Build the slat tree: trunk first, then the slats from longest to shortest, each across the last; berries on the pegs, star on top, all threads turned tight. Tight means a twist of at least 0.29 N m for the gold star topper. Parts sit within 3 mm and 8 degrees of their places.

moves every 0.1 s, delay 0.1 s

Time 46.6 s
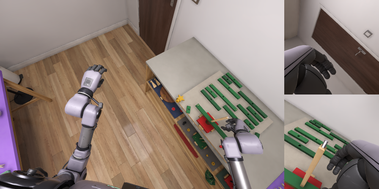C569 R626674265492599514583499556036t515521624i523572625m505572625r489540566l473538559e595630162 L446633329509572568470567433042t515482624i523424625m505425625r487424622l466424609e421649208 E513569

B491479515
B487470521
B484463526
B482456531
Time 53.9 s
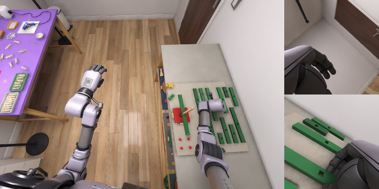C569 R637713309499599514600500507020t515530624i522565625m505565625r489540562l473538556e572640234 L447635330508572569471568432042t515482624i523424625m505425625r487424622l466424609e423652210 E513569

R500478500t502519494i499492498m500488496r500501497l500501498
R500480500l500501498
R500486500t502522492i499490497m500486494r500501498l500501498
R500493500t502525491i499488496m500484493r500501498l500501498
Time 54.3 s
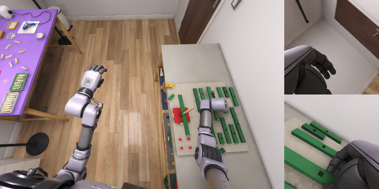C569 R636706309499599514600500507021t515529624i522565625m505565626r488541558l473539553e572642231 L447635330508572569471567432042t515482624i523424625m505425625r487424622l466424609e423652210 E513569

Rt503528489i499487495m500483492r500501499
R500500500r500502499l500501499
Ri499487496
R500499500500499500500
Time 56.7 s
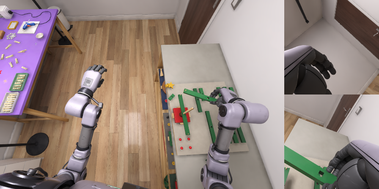C569 R596648300488599506531498595020t515529624i522565625m505564625r488543556l472540551e578647209 L447635330508572569471568432042t515482624i523424625m505425625r487424622l466424609e423652210 E513569

R472504486499481501500
R470512484500481501500
R475514485500484501500
R482510489500489500500
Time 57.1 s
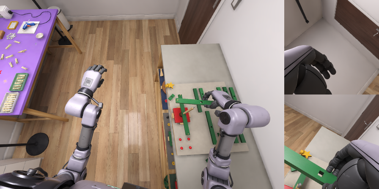C569 R584648294487599503503498600020t515529624i522565625m505564625r488543556l472540551e577648205 L447635330508572569471568432042t515482624i523424625m505425625r487424622l466424609e423652210 E513569

R491505495500494500500
Rt501521493i499491497m500487495
Rt500519494i499492498m500488496
hold
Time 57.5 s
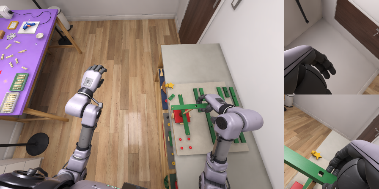C569 R579650291486599501493498600020t515529624i522565625m505564625r488543556l472540551e575649202 L447635330508572569471567432042t515482624i523424625m505425625r487424622l466424609e423652210 E513569

R500501500t501519494m500488495
R500503500499499501500
R500506500
R500508500
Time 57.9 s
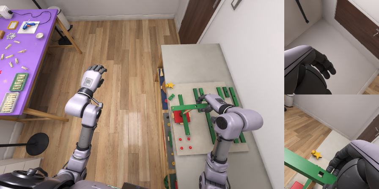C569 R579651291486599501492498600021t514529624i522565625m505565626r488543556l472540551e575649202 L447635330508572569471567432042t515482624i523424625m505425625r487424622l466424609e423652210 E513569

R499511500
R500513500
R500513500
R500510500
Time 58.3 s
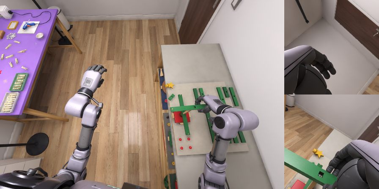C569 R579655291485599500492499600021t514529624i522565625m505565626r488543556l472540551e574649200 L447635330508572569471567432042t515482624i523424625m505425625r487424622l466424609e423652210 E513569

R500507500
hold
hold
R500500500
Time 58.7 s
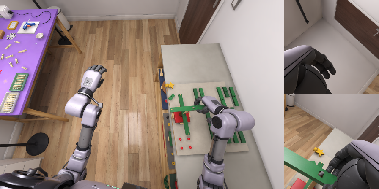C569 R579659291485599500492499600021t514529624i522565625m505565626r488543556l472540551e573650199 L447635330508572569471567432042t515482624i523424625m505425625r487424622l466424609e423652210 E513569

Rt503520494
R500501500
R500506499
R500513499500501499500
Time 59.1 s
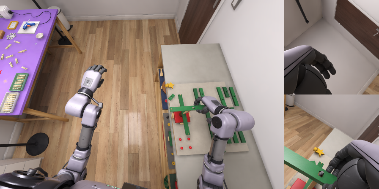C569 R579659291485599500492499600021t515529624i522565625m505564626r488543556l472540551e572650198 L447635330508572569471568432042t515482624i523424625m505425625r487424622l466424609e423652210 E513569

R499525499
R499535500500501500500
R500542500500501500500
R500542500t502523492i499490496m500487494
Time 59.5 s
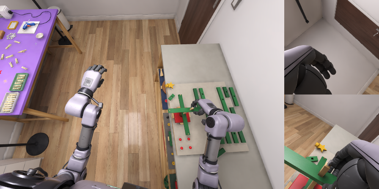C569 R579671291486599500493499600021t515529624i522565625m505564626r488543556l472540551e568651195 L447635330508572569471567432042t515482624i523424625m505425625r487424622l466424609e423652210 E513569

R499544500t502526491i499488496m500485494
R500542500t503528489i499487496m500484493
R500537499
R500528500
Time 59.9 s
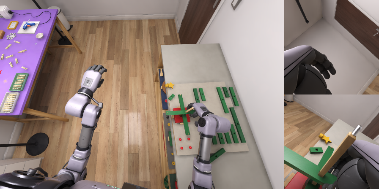C569 R579689291486599500493499600020t515529624i522564625m505564625r488543556l472540551e563652192 L447635330508572569471567432042t515482624i523424625m505425625r487424622l466424609e423652210 E513569

R500518500
R500509500
Rt502525491i499489496m500486494
Rt502519494i499491497m500489496
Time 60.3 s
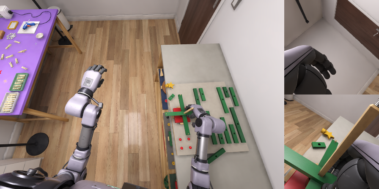C569 R579695291486599500493499600020t515529624i522565625m505564626r488543556l472540551e561653191 L447635330508572569471568432042t515482624i523424625m505425625r487424622l466424609e423652210 E513569

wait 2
Rt501510497i500496499m500494498
Rt500501500i500499500m500499500
Rt500499500i500501500m500501500
hold
Ri500501500m500501500
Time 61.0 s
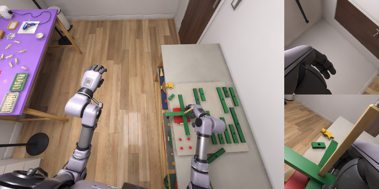C569 R579695291486599501494499600024t515527624i522566625m505565626r488543556l472540551e561653191 L447635330508572569471568432042t515482624i523424625m505425625r487424622l466424609e423652210 E513569

Rt500499500i500501500m500501500
Rt500495500i500505500m500505500
Rt500493500i501506500m500506499r500498504l500499504
Rt500496500r500499505l501497505
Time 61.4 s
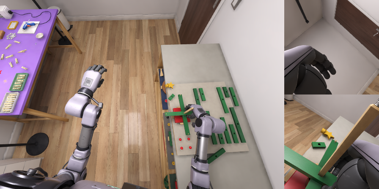C569 R579695291486599500494499600031t515524624i523570625m505569626r488543556l472540551e561653191 L447635330508572569471567432042t515482624i523424625m505425625r487424622l466424609e423652210 E513569

Rt500499500r500499505l501498506
R501497500i500499500r500499505l500499505
R504492500r500499505
R512486500500501500500i500500501r500499504
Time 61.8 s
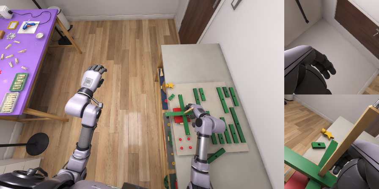C569 R579695291486599501494499600036t515521624i523572625m505572625r489541563l473537558e561653191 L447635330508572569471567432042t515482624i523424625m505425625r487424622l466424609e423652210 E513569

R523482499500504500500
R532482497500509500500
R537487493500515500500
R539495491500518500500
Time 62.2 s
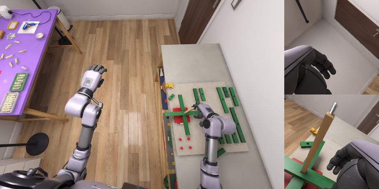C569 R590688290486599502503499600036t515521624i523573626m505573625r489540566l473538559e570651190 L447635330508572569471568432042t515482624i523424625m505425625r487424622l466424609e423652210 E513569

R539502490500520500500
R540506490500520500500
R540508490500520500500
R540509490500520500500
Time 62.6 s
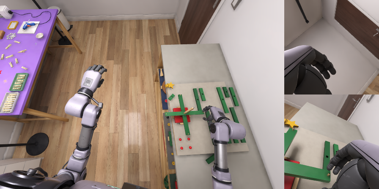C569 R606689286487599505531499595036t515521624i523573626m505573625r489540566l473538559e581646183 L447635330508572569471567432042t515482624i523424625m505425625r487424622l466424609e423652210 E513569

R540509490500520500500
R540508490500520499500
R540508489500520499500
R539508490500520500500
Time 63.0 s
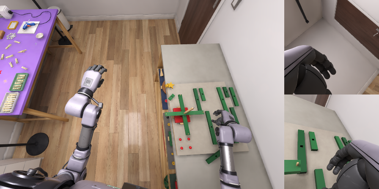C569 R624692282489599509557499582036t515521624i523573626m505573625r489540566l473538559e587643181 L447635330508572569471567432042t515482624i523424625m505425625r487424622l466424609e423652210 E513569

R540509490499520500500
R539508490499519499500
R538508490500520499500
R539508490500520500500
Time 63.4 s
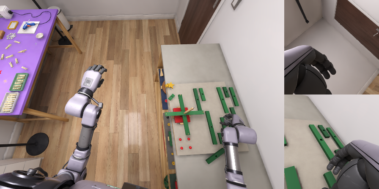C569 R641695278491599511578500562036t515521624i523573626m505573625r489540566l473538559e592640182 L447635330508572569471568432042t515482624i523424625m505425625r487424622l466424609e423652209 E513569

R539508491500520500500
R540507491500520499500
R539508490499520499500
R539509490499520500500
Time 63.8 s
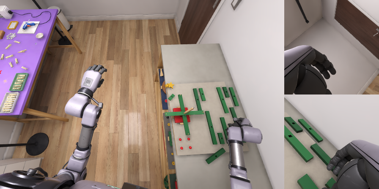C569 R657699274495599513593500537036t515521624i523573626m505573625r489540566l473538559e595639187 L447635330508572569471568432042t515482624i523424625m505425625r487424622l466424609e423652210 E513569

R538508491500519500500
R535507492500518499500
R527506494499514499500
R517504496499509500500
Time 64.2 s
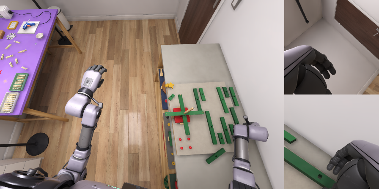C569 R673702270498599514599500511036t515521624i523573626m505573625r489540566l473538559e598637197 L447635330508572569471568432042t515482624i523424625m505425625r487424622l466424609e423652210 E513569

R507502498
hold
hold
hold
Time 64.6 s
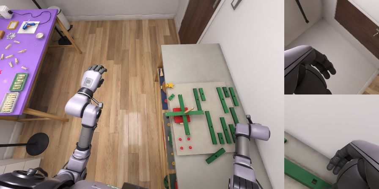C569 R676703269499599514600501505036t515521624i523573626m505573625r489540566l473538559e599637201 L447635330508572569471567432042t515482624i523424625m505425625r487424622l466424609e423652210 E513569

hold
R500505500
R501511501
R501517501
R501520501
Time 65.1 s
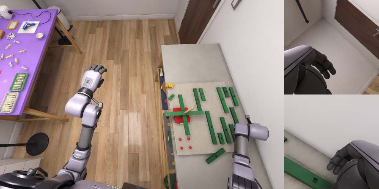C569 R676705269499599513600501506036t515521624i523573626m505573625r489540566l473538559e598637203 L447635330508572569471567432042t515482624i523424625m505425625r487424622l466424609e423652210 E513569

R500519500
R500515500
R500510500
R500505500
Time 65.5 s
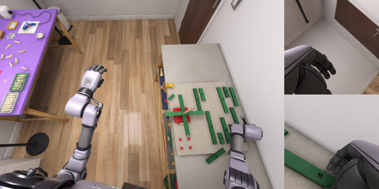C569 R677713269499599513600501506036t515521624i523573626m505573625r489540566l473538559e596637208 L447635330508572569471568432042t515482624i523424625m505425625r487424622l466424609e423652210 E513569

R500502500
Rt500501500i500496499m500499500
Rt500505500i499493499m500495500
hold
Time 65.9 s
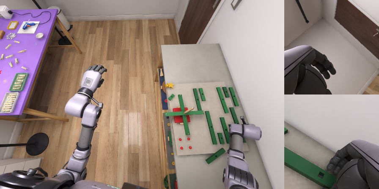C569 R677714270499599514600501506036t515521624i523571626m505572625r489540566l473538559e596637210 L447635330508572569471568432042t515482624i523424625m505425625r487424622l466424609e423652210 E513569

R499502499i500496500m500495500
Rt500505500i500496501m500494500
Rt500505500m500499500
R498502499500501500500t501500500i499495500
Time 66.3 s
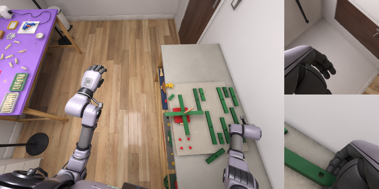C569 R677713270499599514600500506027t515525624i522565625m505570626r489540566l473538559e596637210 L447636330508572569471568432042t515482624i523424625m505425625r487424622l466424609e423652209 E513569

Rt501510497i500494497m500493497r500500499
R498502499500500500500t502522493i499488495m500487495r500500497l500500498
Rt503531488i499485494m500482493
Rt504527490i499483494r500500497l500500497
